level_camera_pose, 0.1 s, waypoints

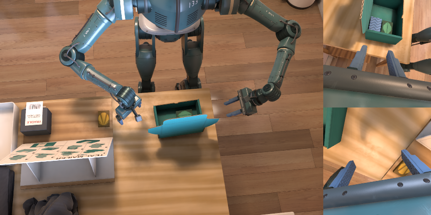R -114 1458 530, 1 100 0, -67 0 -74, 105. L 328 1405 536, -71 70 -9, -14 -1 99, 45. Base. Camera 2323, 2 93 36, 100 -2 0
R472864382501600500433500426105 L582851384429570491486499599045 B500500500

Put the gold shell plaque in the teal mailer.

R457866383501600500459500409105 B500501500
